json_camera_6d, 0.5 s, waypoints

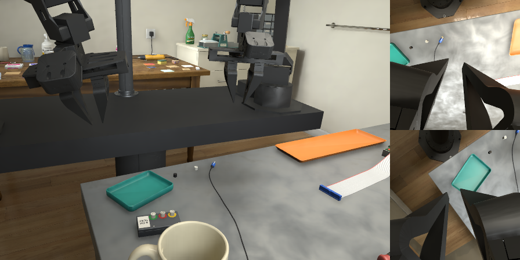R -171 -21 515, 10 82 56, 98 -18 8, 17. L 97 -69 648, -7 93 36, 100 5 7, 20. Camera 337, 4 -93 -37
{"right": {"position": [-0.171, -0.021, 0.515], "rotation": [-0.169, -0.536, 0.827, 0.980, -0.181, 0.083], "gripper": 0.017}, "left": {"position": [0.097, -0.069, 0.648], "rotation": [-0.051, -0.368, 0.928, 0.996, 0.047, 0.074], "gripper": 0.020}}

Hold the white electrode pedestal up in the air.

{"right": {"position": [-0.135, -0.017, 0.508], "rotation": [0.069, -0.811, 0.580, 0.904, -0.194, -0.380], "gripper": 0.017}, "left": {"position": [0.005, 0.037, 0.655], "rotation": [0.471, -0.293, 0.832, 0.879, 0.227, -0.418], "gripper": 0.020}}
